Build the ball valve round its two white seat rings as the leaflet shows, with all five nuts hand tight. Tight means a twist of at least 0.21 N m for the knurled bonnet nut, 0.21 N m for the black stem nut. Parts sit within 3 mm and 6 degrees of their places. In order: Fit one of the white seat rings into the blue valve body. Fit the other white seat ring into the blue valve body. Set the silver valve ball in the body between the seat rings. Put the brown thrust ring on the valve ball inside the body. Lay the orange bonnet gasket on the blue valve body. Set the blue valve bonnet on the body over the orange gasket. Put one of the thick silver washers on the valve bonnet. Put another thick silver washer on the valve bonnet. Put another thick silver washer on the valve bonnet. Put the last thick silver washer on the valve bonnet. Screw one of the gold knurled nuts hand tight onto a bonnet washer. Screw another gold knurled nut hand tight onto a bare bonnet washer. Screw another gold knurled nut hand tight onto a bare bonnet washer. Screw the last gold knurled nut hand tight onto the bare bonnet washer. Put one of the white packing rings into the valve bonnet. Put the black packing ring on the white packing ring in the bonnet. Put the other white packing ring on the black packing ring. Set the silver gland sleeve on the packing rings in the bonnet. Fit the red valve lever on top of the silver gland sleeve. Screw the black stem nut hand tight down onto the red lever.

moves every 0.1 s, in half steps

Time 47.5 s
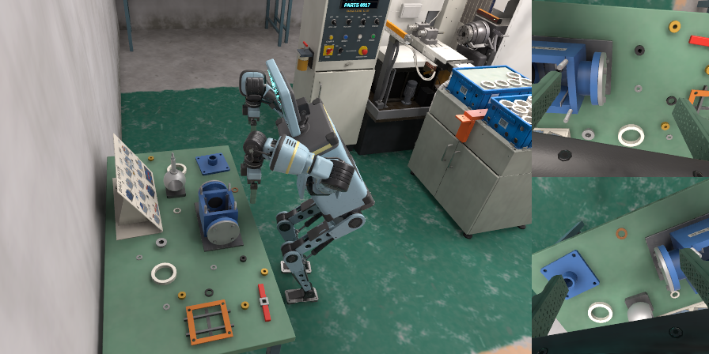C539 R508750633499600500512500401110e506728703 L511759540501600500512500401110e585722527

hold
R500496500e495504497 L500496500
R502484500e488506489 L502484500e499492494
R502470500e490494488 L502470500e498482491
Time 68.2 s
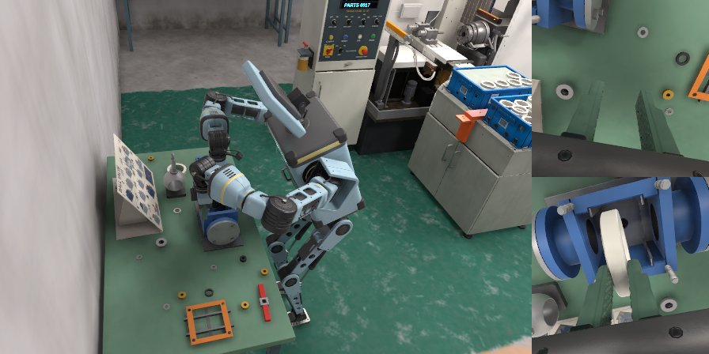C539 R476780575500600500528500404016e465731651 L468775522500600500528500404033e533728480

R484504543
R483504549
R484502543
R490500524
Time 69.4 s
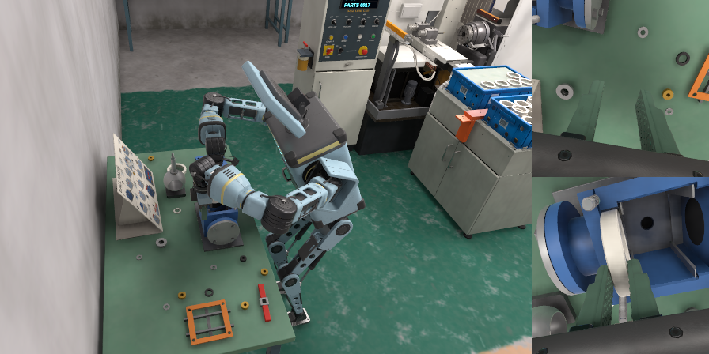C539 R472796586500600500528500404016e462740662 L468775522500600500528500404033e533728480

R500532500
R500530500
R502528501
R500518500
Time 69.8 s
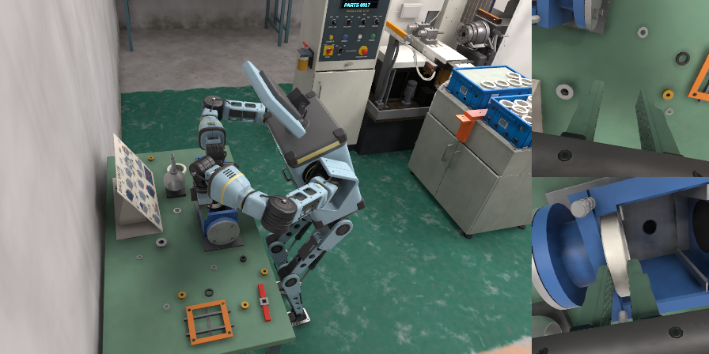C539 R472803586500600500527500404016e462744662 L468775522500600500528500404033e533728480

hold
hold
hold
R500500500500500500510
R500500500500500500508
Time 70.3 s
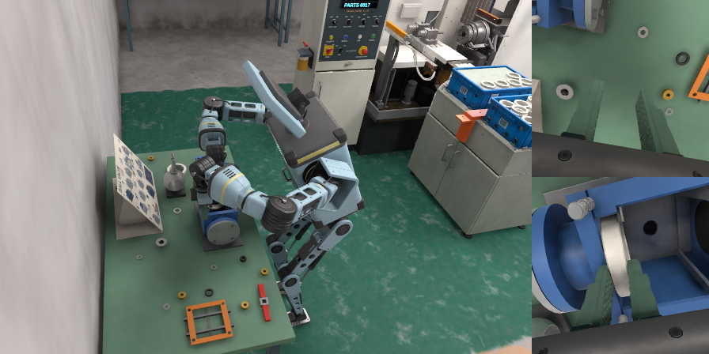C539 R472804586500600500528500404019e462745662 L468775522500600500528500404033e533728480

hold
hold
R499484502
R499456502
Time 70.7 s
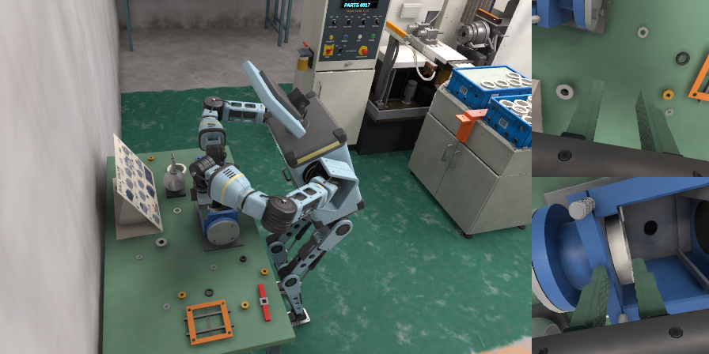C539 R472803586500600500527500404024e462744662 L468775522500600500528500404033e533728480

R488440517
R472440544
R458460568500500500512
R447492582e508496582
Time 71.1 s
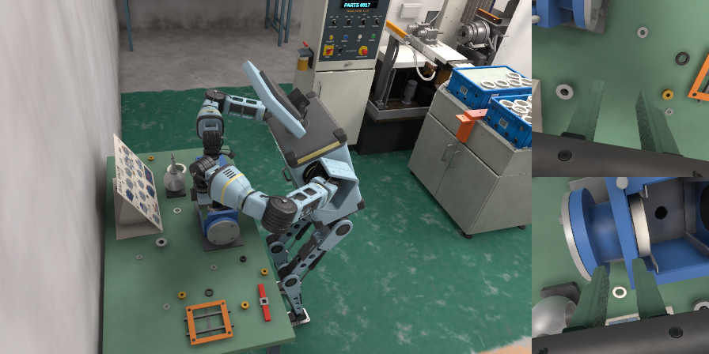C539 R467791594500600500528500404030e462739672 L468775522499600500528500404033e533728480

R443514587e512504583
R443520587
R445522588
R445522590
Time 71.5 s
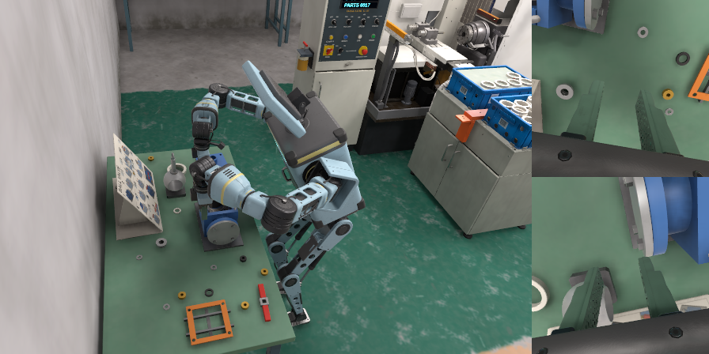C539 R454795614500600500528499404036e466741690 L468775522500600500528500404033e533728480

R443520589
R443522587
R443522587
R443520589e526508550
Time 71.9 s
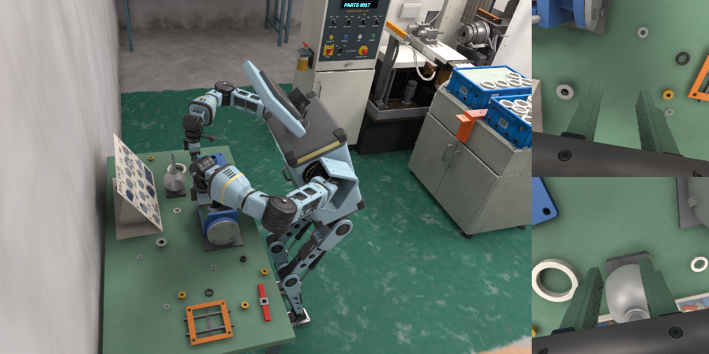C539 R442799633500600500528500404036e471745705 L468775522500600500528500404033e533728480

R443520589e527504546
R443520587e525504539
R443522587
R445524588
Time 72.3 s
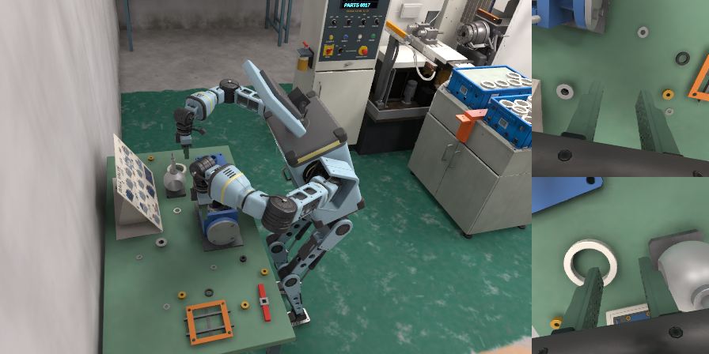C539 R429804653501600499528499404036e477747714 L468775522499600500528500404033e533727480

R446530586
R448542580
R455560570
R467578552
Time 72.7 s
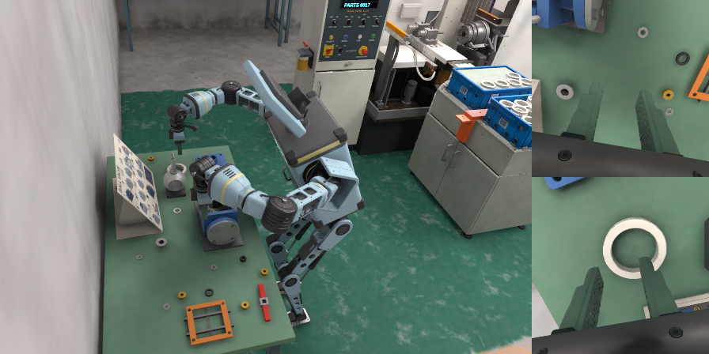C539 R418813671501600499527499404036e479751717 L468775522499600500528500404033e533727480

R479582533
R491572516
R496548505501500503500
R500520500
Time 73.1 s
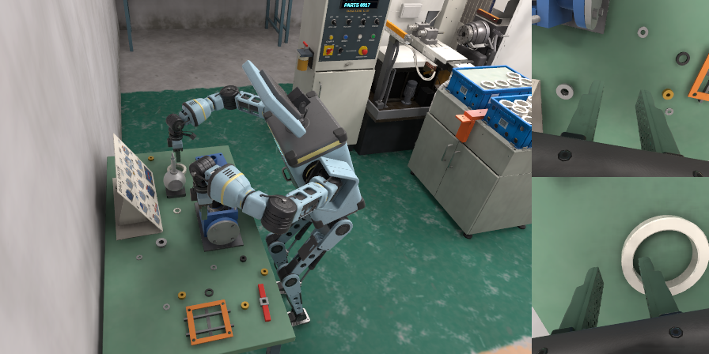C539 R415829675500600500527500404036e478757715 L468775522500600500528500404033e533727480

hold
hold
R500500500
R493508496
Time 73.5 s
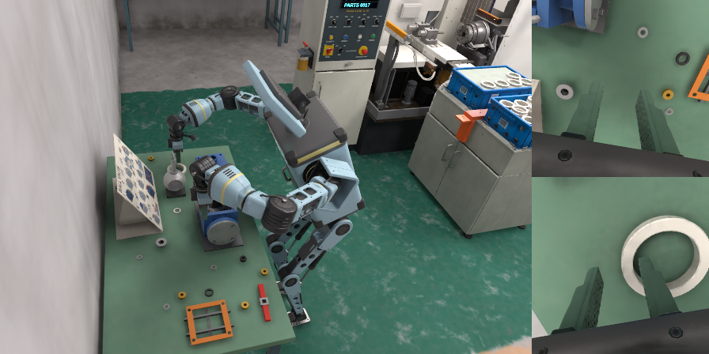C539 R415829675500600500527500404036e479757715 L468775522500600500528500404033e533727480

R483522488
R481534486
R490540493
R498532499e491508489
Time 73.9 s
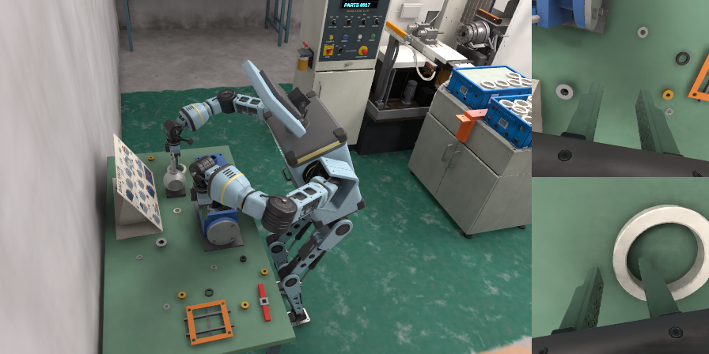C539 R412836673500600500527500404036e476760711 L468775522500600500528500404033e533727480

R500516500
hold
hold
R502500501500498500464
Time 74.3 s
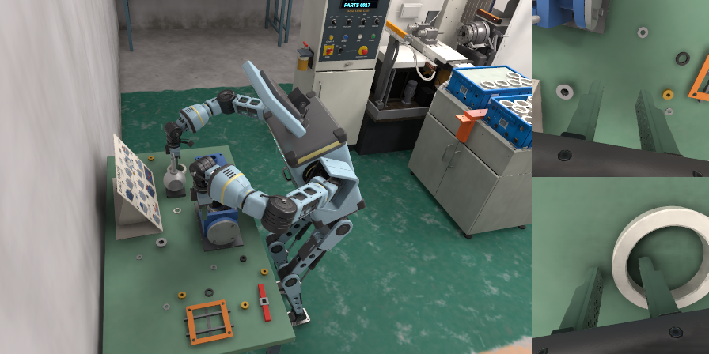C539 R412838673500600500527500404036e475760710 L468775522500600500528500404033e533727480

hold
hold
hold
hold
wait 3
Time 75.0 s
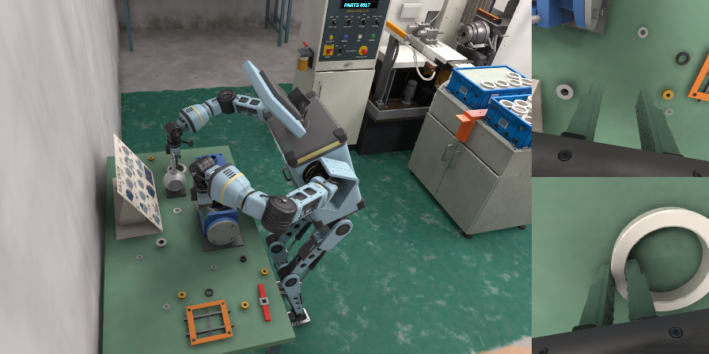C539 R412838673500600500528500404013e475760711 L468775522500600500528500404033e533727480

R501472498496502499500 L498478518510500503507
R507442492492502498500 L496458541521500507500
R532426472485500495500 L494458573529500509500
R558428455479500493500 L491470602535500509500
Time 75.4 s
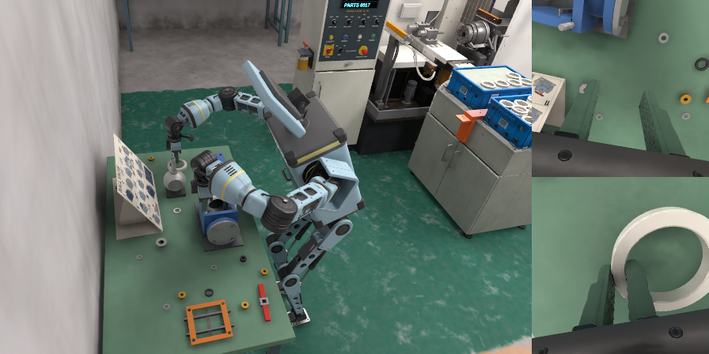C539 R415828670502600494528494404013e478757714 L467769531495599513527514405040e533727480

R571430447475500492500 L489474614537500509500e481506513
R574434444473500492500e518486524 L489474616537500509500e481504515
R575434440473500492500e529486534 L489474616536500511500e478510516
R576436438473500492500e528488532 L489476616538500512500e472516516
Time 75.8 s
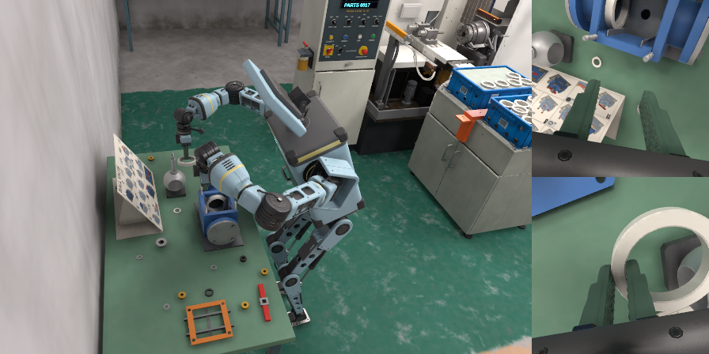C539 R431813658506597476527475407013e485752723 L465763556488591540525541413040e528728484

R570434432473500492500e519490521 L489472614539500510500e473518519
R562432423473500492500 L490470612536500511500e473518521
R555438417476500490500 L491478602532500510500e472518523
R546436412473502492500 L493478584529500509500e477514520
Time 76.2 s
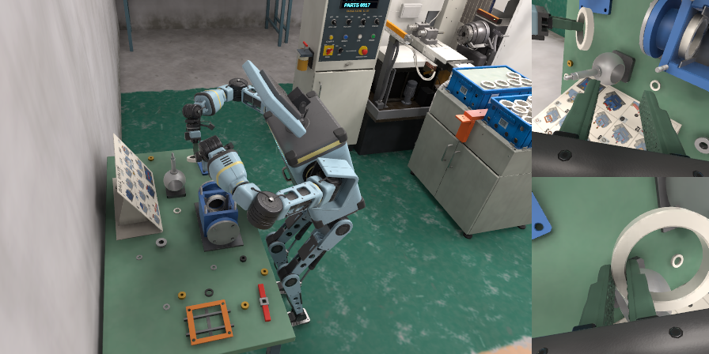C539 R445799642512590458525457413013e487750725 L463757581482576562521565427040e521732488

R541440408473500492500 L495488549517500505500e486510512
R536440404473500492500 Le497504501
R529440400475500492500 L500498500502500501500
R525444401475500492500
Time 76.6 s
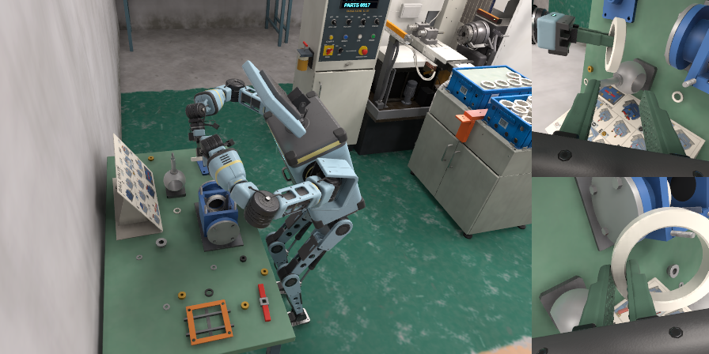C539 R453786622517580442522440423013e482749720 L462755587480571568520571432040e520733490

R519452412477500493500
R513464431480500496500
R506480462
hold
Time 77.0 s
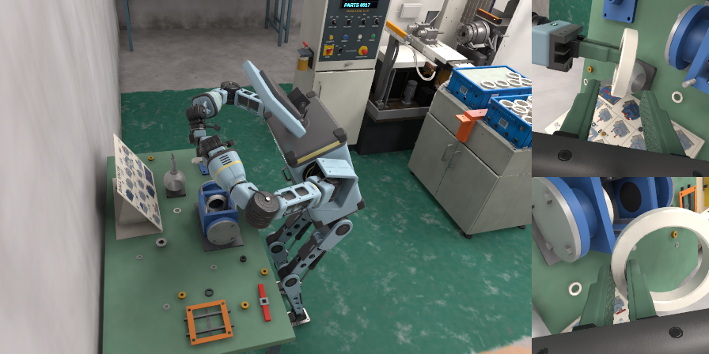C539 R456778607520571433520430432013e477750714 L462755587480571568520571432040e520733490

hold
R499500502
L499504502
L498518514
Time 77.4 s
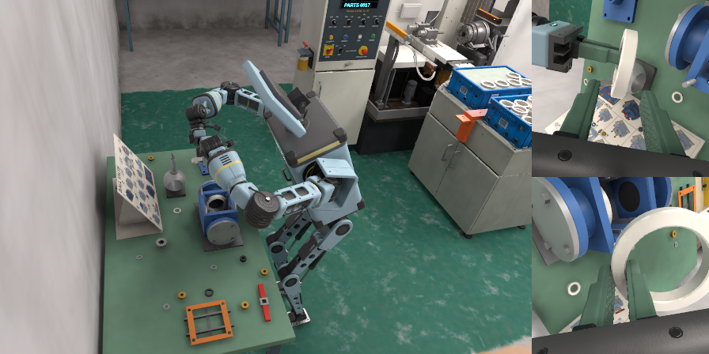C539 R456778607519571432520430432013e477749714 L462756587480571568520571432040e520733490

L498534527
L494536532502500501500
R500500500498500499500 L493530529
L495518515
